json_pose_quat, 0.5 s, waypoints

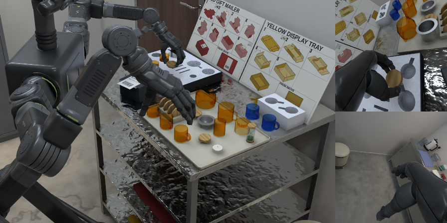R 428 -356 415, 0 0 -100, 100 0 0, 96, tips 15 -12 123, 21 106 124, 4 106 125, -13 107 122, -28 104 102. L 338 539 112, 0 0 -100, -96 29 0, 41, tips 15 -18 124, 24 -73 125, 6 -73 125, -10 -42 56, -22 -42 51. Base. Camera 550 -1325 1036, -10 84 -53, 99 12 0
{"right": {"position": [0.428, -0.356, 0.415], "rotation": [0.002, 0.708, 0.706, -0.001], "gripper": 0.096, "thumb": [0.015, -0.012, 0.123], "index": [0.021, 0.106, 0.124], "middle": [0.004, 0.106, 0.125], "ring": [-0.013, 0.107, 0.122], "little": [-0.028, 0.104, 0.102]}, "left": {"position": [0.338, 0.539, 0.112], "rotation": [0.001, 0.597, -0.802, 0.002], "gripper": 0.041, "thumb": [0.015, -0.018, 0.124], "index": [0.024, -0.073, 0.125], "middle": [0.006, -0.073, 0.125], "ring": [-0.010, -0.042, 0.056], "little": [-0.022, -0.042, 0.051]}, "base": [0.000, 0.000, 0.000]}

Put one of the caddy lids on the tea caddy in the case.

{"left": {"position": [0.298, 0.658, 0.108], "rotation": [0.000, 0.596, -0.803, -0.001], "gripper": 0.026, "thumb": [0.016, -0.032, 0.122], "index": [0.023, -0.066, 0.124], "middle": [0.006, -0.066, 0.123], "ring": [-0.011, -0.042, 0.056], "little": [-0.021, -0.041, 0.051]}}
